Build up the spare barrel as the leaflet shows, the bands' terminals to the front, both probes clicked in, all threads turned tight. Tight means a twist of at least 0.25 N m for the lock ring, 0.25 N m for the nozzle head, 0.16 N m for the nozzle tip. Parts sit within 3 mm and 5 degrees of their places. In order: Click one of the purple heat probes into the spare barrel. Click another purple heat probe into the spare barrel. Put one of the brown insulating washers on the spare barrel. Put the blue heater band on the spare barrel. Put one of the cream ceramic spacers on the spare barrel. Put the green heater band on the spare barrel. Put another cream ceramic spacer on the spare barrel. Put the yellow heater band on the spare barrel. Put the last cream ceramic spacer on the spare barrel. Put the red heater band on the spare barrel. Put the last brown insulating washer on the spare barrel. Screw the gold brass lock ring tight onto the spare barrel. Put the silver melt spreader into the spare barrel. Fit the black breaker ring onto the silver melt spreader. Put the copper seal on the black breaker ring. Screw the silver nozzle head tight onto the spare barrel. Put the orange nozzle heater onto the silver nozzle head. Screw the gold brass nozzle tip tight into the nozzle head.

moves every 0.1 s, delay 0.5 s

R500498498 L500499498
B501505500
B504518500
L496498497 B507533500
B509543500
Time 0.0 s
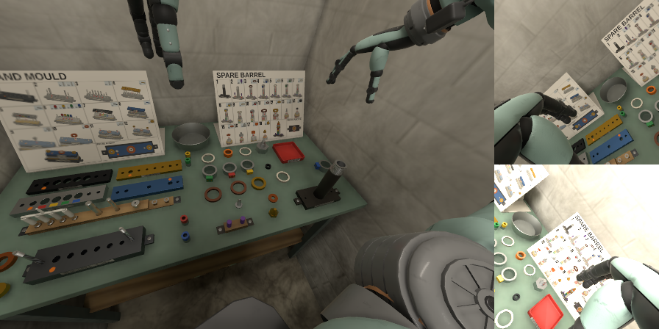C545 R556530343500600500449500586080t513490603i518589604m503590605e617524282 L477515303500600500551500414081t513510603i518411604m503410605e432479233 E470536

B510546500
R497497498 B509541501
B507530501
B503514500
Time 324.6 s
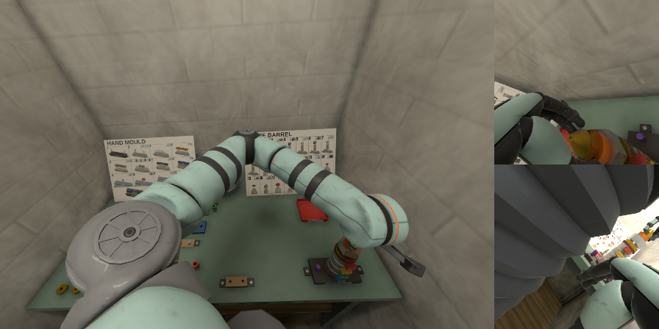C538 R553655220498593536480464591080t513490603i518589604m503590605e515601132 L561604304500600497445498416040t512487604i520434605m505434605e497555340 E545536

Lt500497500i500503500m500502500
Lt500495500i500505500m500504500
Lm500504500
Lt500496500i500505500m500504500
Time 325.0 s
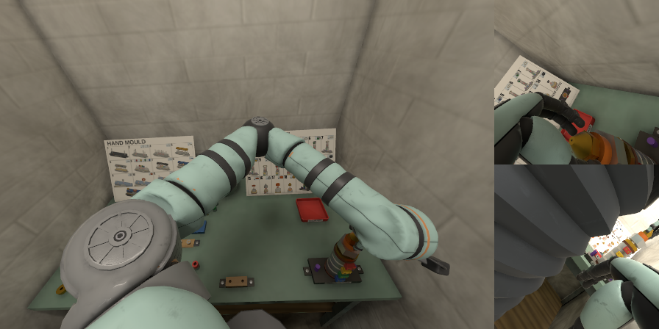C538 R553655220498593536480464591080t513490603i518589604m503590605e515601132 L561603305501600499462499408040t512487604i520434605m505434605e502549338 E545536

Lt500497500i500505500m500504500
Li500505500m500504500
Lt500502500i500505500m500504500
Li500505500m500504500
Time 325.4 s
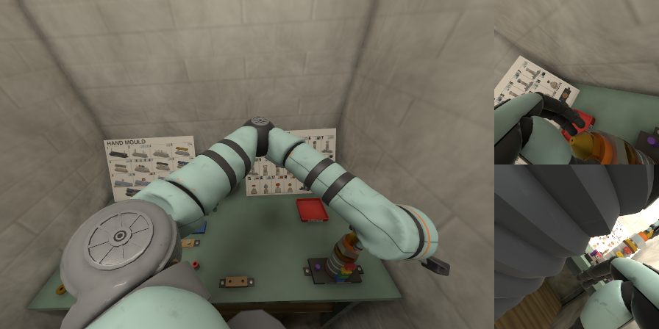C538 R553655220498593536480464591080t513490603i518589604m503590605e515601132 L561603305501600499461500408036t512485604i520437605m505436605e502549338 E545536

Li500505500m500504500
Lt501497500i500501500m500501500
Lt501489499i499504499m500503499
Lt502482496i498507497m500506497
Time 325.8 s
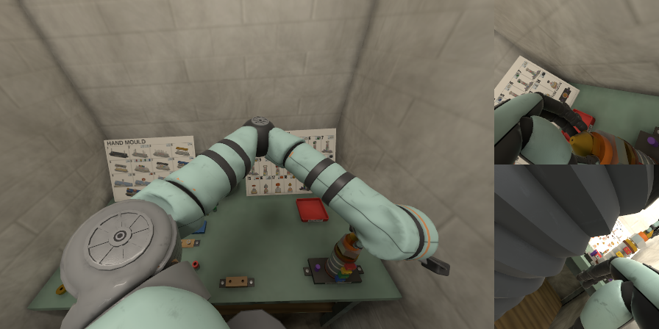C538 R553655220498593536480464591080t513490603i518589604m503590605e515601132 L561603305501600499461500408028t512482604i520443605m505441605e502549338 E545536

L499499499500504500500t501481496i498509497m500508497
L499499498500524500500t502481495i499511496m500510496
L499499498499545500500
L499499499499554500500
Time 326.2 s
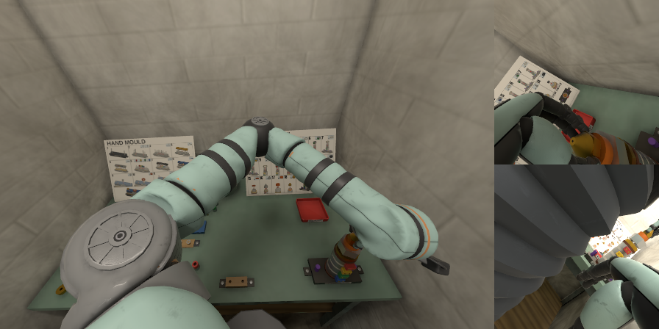C538 R553655220498593536480464591080t513490603i518589604m503590605e515601132 L561603305501600499461500408026t513483604i520446606m505444605e502549337 E545536

L499499498500556499500
L499499498500556499500
L498499498500557499500e470516505
L498499498499557499500
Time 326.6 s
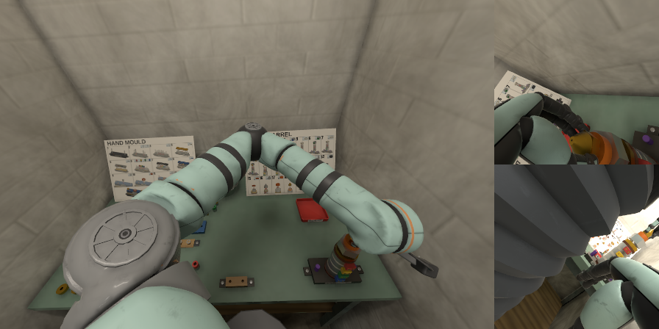C538 R553655220498593536480464591080t513490603i518589604m503590605e515601132 L561603304500600499439499420023t512480604i520446605m505444605e498553340 E545536

L498499499499557499500
L498499499499556499500
L498499499499556500500e522506492
L498499499499556500500
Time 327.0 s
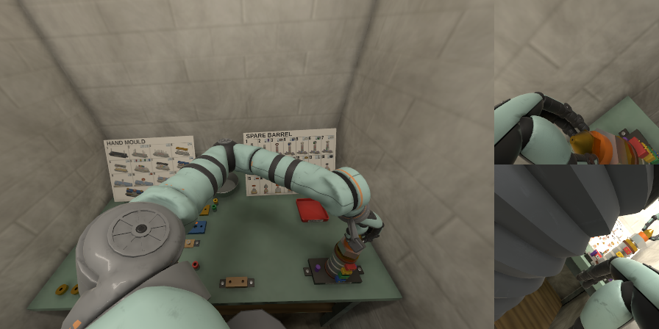C538 R553655220498593536480464591080t513490603i518589604m503590605e515601132 L561603304498600500400498493022t512480604i521446605m505445605e480567345 E545536

L498499499499556500500
L498499499500556500500
L498499500500552500500
L499498500500532500500
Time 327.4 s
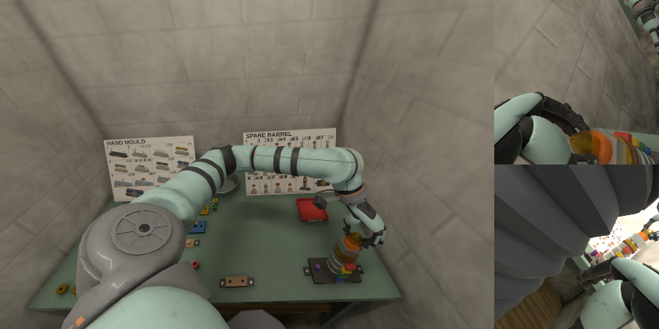C538 R553655220498593536480464591080t513490603i518589604m503590605e515601132 L561603304499600500430499571022t512480604i521446605m505444605e478570345 E545536

L499498500501511500500
hold
hold
Lt502487497i498508498m500507498
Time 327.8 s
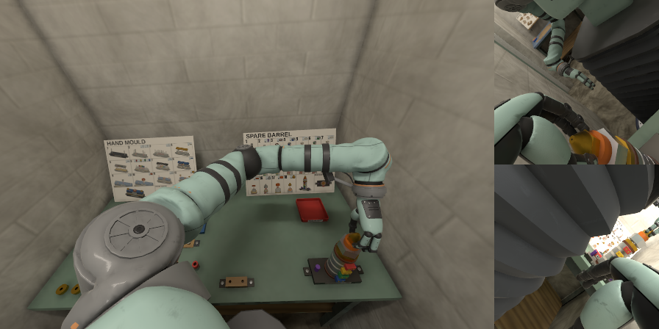C538 R553655220498593536480464591080t513490603i518589604m503590605e515601132 L561603304499600500508500600022t512480604i521446605m505444605e493569340 E545536

Lt501495499i499503499m500502499
Lt500501500i500499500m500499500
Lt500501500i500499500m500499500
Lt500502500i500499500m500498500
